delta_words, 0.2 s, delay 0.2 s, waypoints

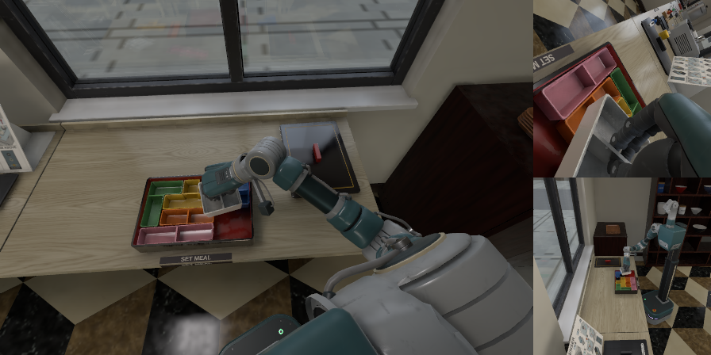R -130 586 341, -16 94 30, -96 -9 -26, 0, tips 15 38 124, 24 51 125, 6 53 125, -10 43 56, -22 42 51. Base. Head -29 56. Camera 702, 0 83 56, 100 0 0

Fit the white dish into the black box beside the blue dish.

R right 28 down 18 near 45 cw 13t502517493i497491496m500492496r500500500l500500500 B500500500 E501500
